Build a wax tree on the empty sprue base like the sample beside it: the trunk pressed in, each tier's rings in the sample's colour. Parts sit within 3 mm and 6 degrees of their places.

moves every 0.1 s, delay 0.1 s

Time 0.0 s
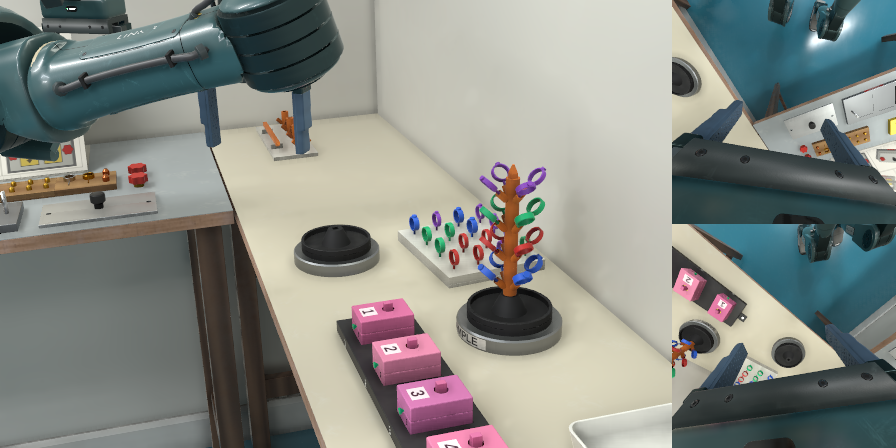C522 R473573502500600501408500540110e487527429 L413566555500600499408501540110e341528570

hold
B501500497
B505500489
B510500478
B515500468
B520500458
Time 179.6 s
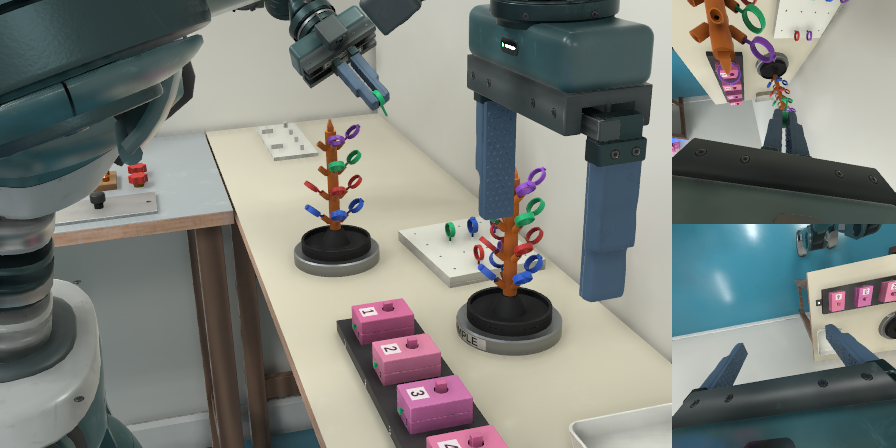C522 R526549363500600501473500596110e478502306 L509567527555560442583456534007e405520563

L450504508505506487500
L455514509506505487500
L462524509506504488500
L476531509505504490500
L489534509504503492500
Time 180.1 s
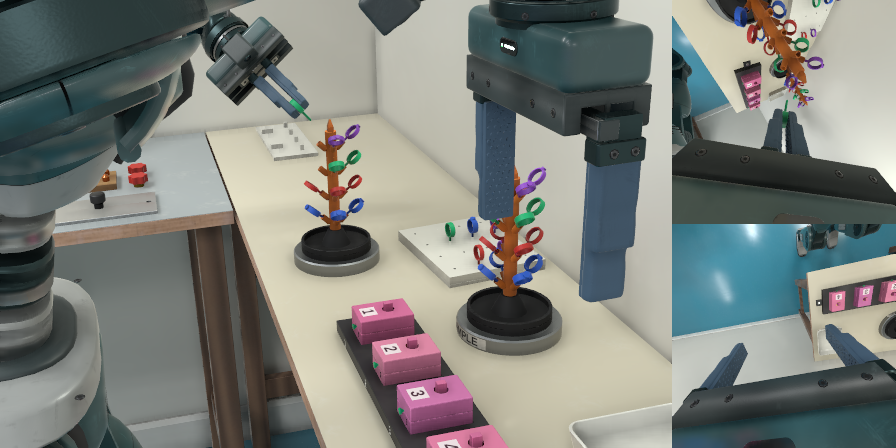C522 R526549363500600501473500596110e478502305 L484571531564551442572434521007e380515552

L502531507503502495500
L510525505503501497500
L512517503
L510511502
L506506501
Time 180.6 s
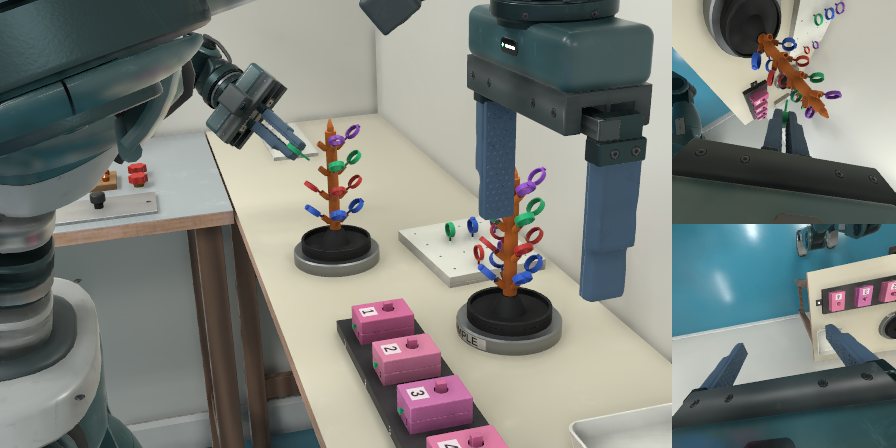C522 R526549363500600501473500596110e478502305 L484586534566548443567427515007e385519555

L503503501
L501501501500500500500
Le500504499
hold
hold
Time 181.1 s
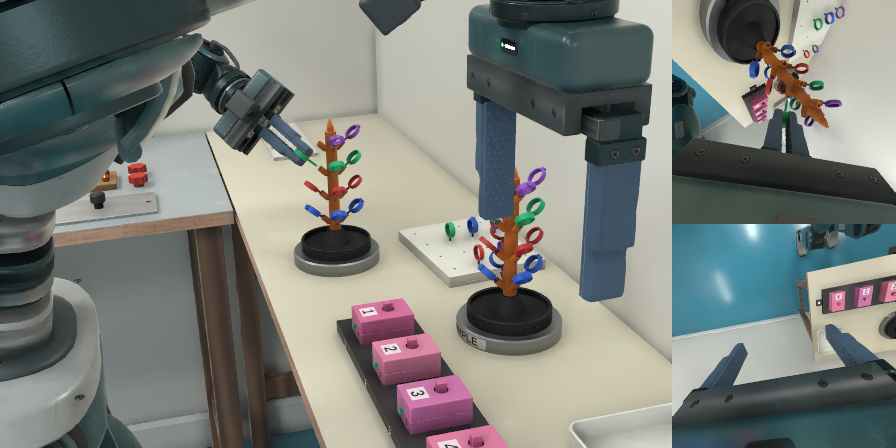C522 R526549363500600501473500596110e478502305 L486588535566549443567427515007e387520556

hold
hold
L502501501499502500500
L504503501498503500500
L504504501
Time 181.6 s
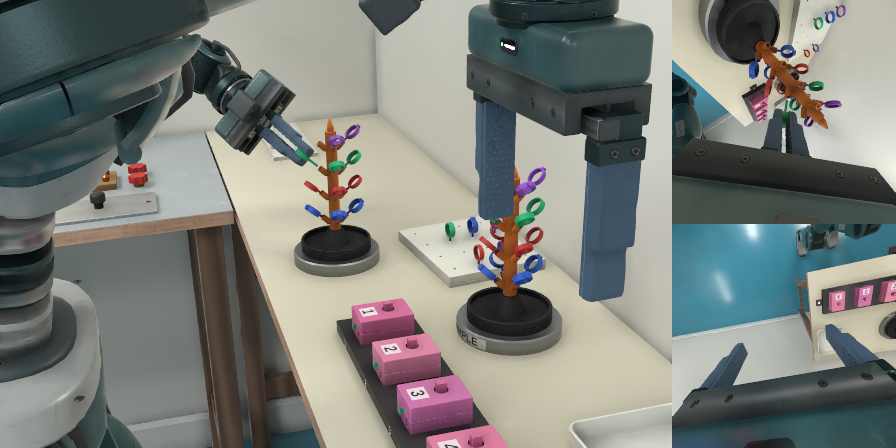C522 R526549363500600501473500596110e478502306 L486588535565548441567427515007e388521557

L504504501
L504504501
L504504501
L503503501
L502502500
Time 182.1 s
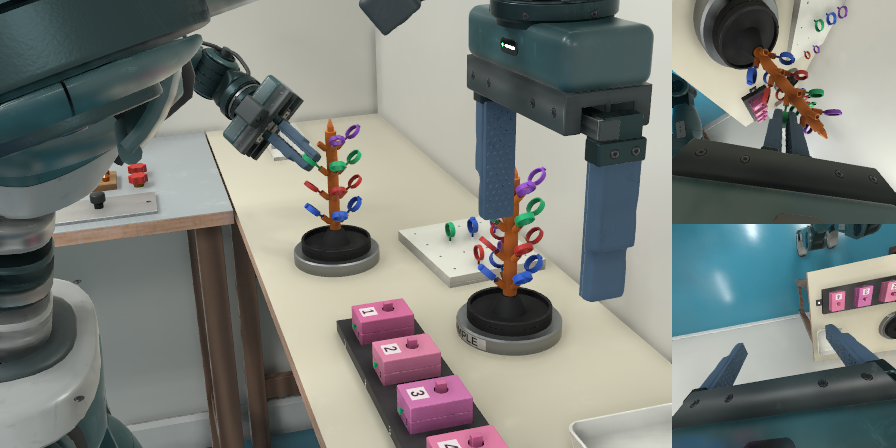C522 R526549363500600501473500596110e478502305 L488590536564547440567427515007e392522559

L501501500
hold
hold
hold
hold
L501501500500500500510
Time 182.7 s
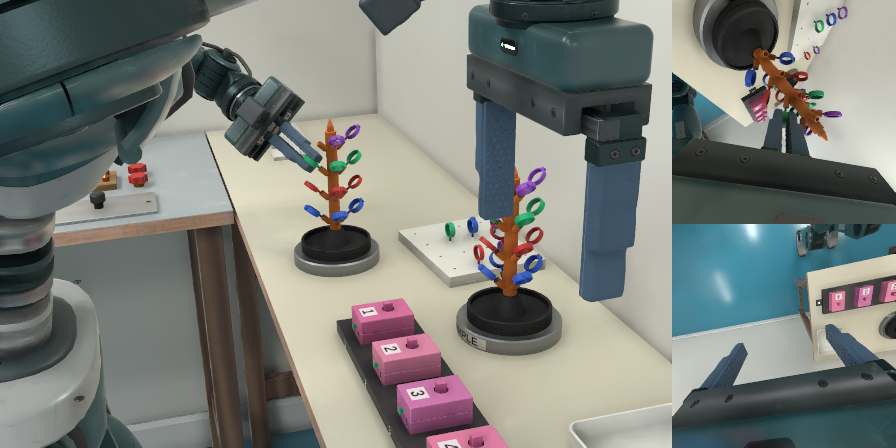C522 R526549363500600501473500596110e478502305 L489591536564547440567427515007e393522559

hold
hold
hold
L498499501
L496497504
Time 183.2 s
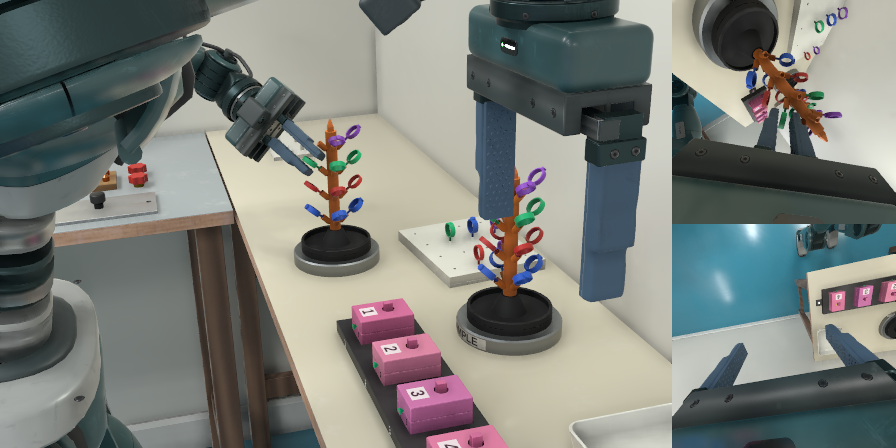C522 R526549363500600501473500596110e478502305 L489591536564547440567427515017e393522559

L492494507
L488491512
L488490517500500501506
L492492521500499503500
L504496525499498507500
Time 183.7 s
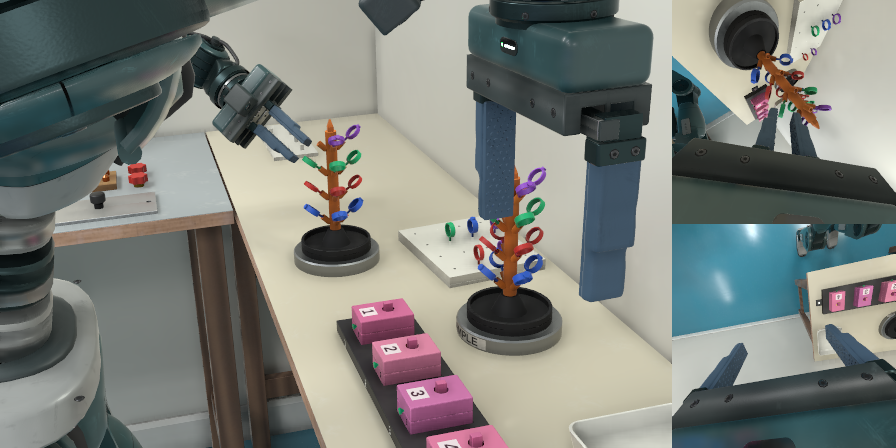C522 R526549363500600501473500596110e478502305 L484587542564548440568428515022e388521557

L518501530498497511500
L530507529498496513500
L538511525499496515500
L544514520499495516500
L547515514499494515500
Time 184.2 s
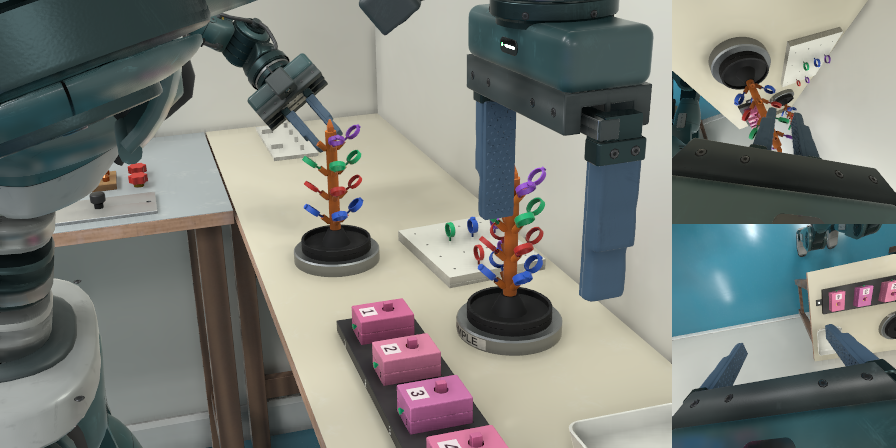C522 R526549363500600501473500596110e478502306 L497590557555560442581446522023e402521562

L547517508499493515500e556503504
L547517502500493514500
L547517498501493514500
L546519493501493514500
L546518489501493513500
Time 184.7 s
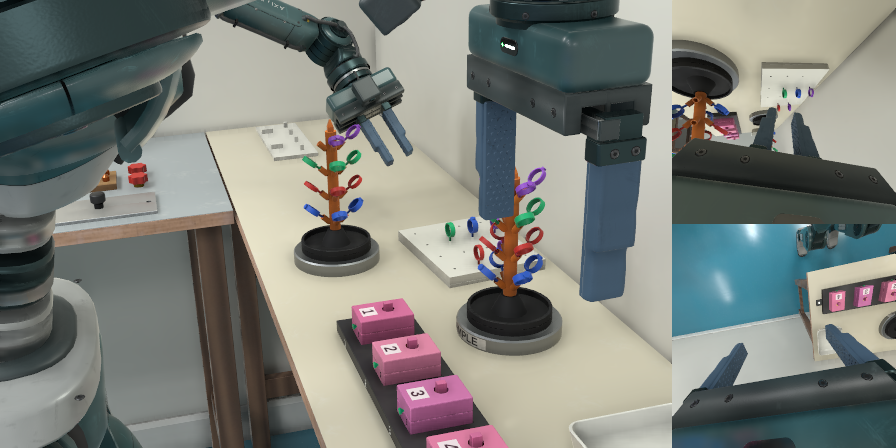C522 R526549363500600501473500596110e478502305 L522599560544573447590471534023e434524564

L544518486501493512500
L541518484501494511500
L537518482501494510500
L532516482501495508500
L525514484502496506500
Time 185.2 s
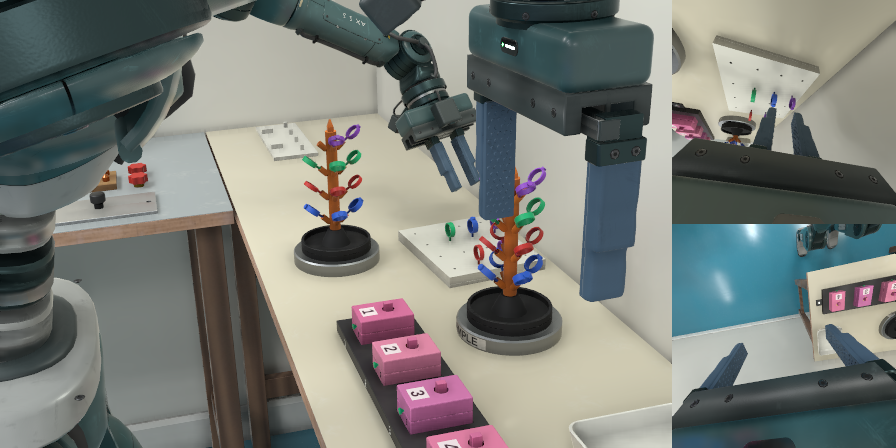C522 R526549363500600500473500596110e478502305 L545609552533581451589490544023e463530553

L517512488501496505500
L510510492501497503500
L505506496501499501500
hold
hold
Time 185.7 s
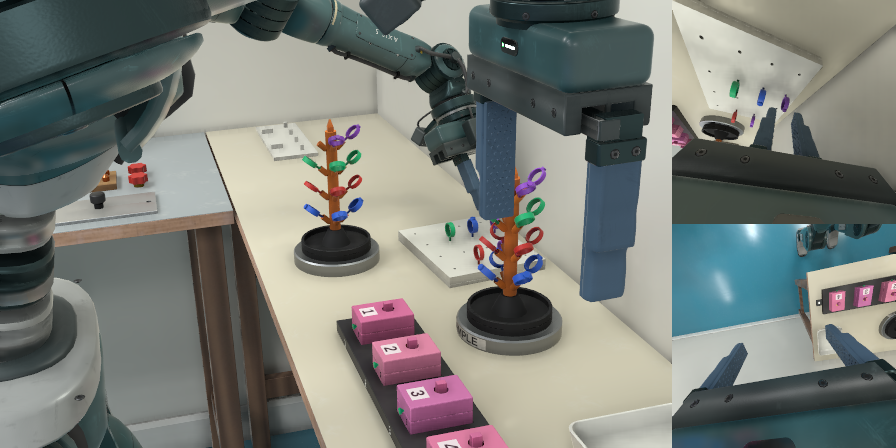C522 R526549363500600500473500596110e478502305 L552615547529584454588496548023e474536544

L500500500
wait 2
L501506498499501501500
L502513496
L503516495500501501500
L503513496
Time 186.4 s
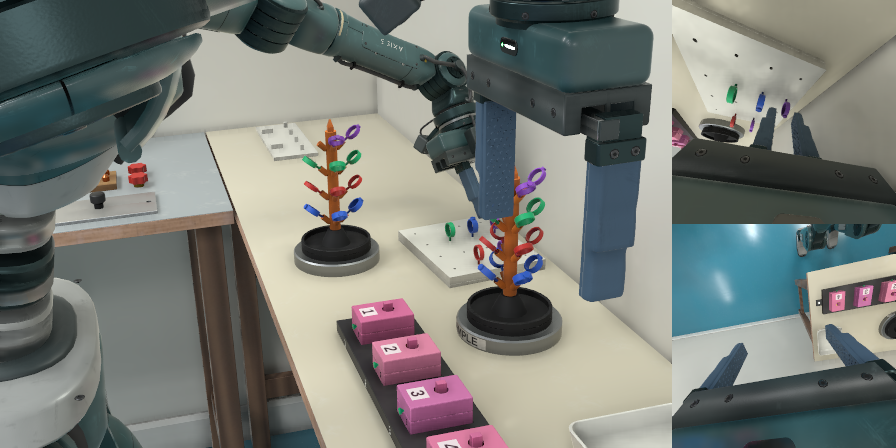C522 R526549363500600501473500596110e478502305 L552618546528584453588497547023e477539540

L501510497
L500506499
hold
L501501500
L501500500500500499477
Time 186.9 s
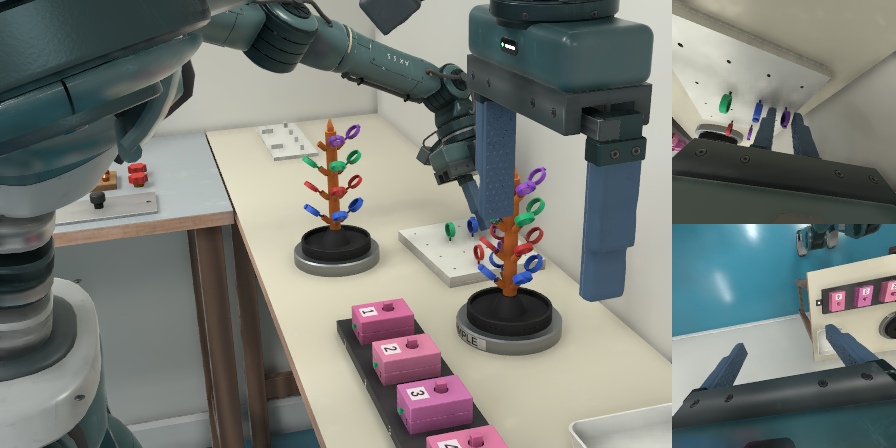C522 R526549363500600501473500596110e478502305 L553622545528584453588497547023e480545534

hold
L500500501500500500500
hold
L500500501
L500497501
